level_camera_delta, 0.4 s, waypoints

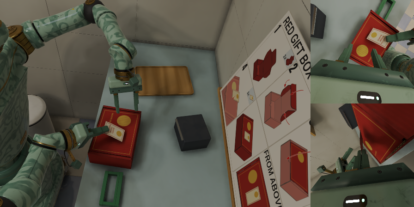R -105 793 514, 78 32 54, -42 91 6, 0. L -31 760 590, 10 90 -42, -97 1 -22, 56. Base. Camera 919, 7 77 63, 100 -9 0

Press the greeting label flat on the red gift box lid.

R502503502500500500499 L499500500500500500460 B500500500
